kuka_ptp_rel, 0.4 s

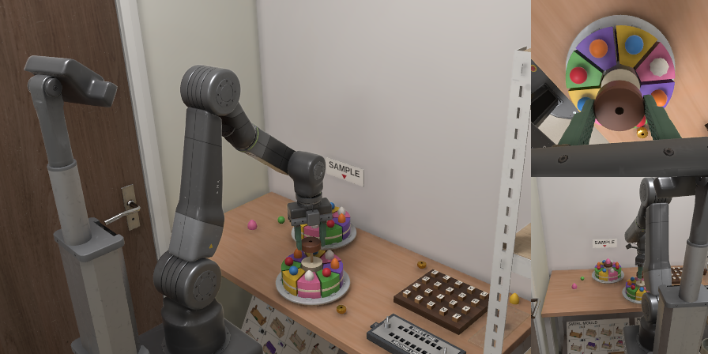R joints -8 25 104 0 52 -52, 450 -8 137, 0 0 -100, 87 -50 0, 54. Torso joints 493. Base. Camera -555 -1050 999, 58 70 -41, 75 -66 -7

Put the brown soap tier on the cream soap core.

PTP_REL {A1 0.05, A2 0.96, A3 0.51, A4 0.00, A5 -1.47, A6 -0.05}
GRIP(44.1)
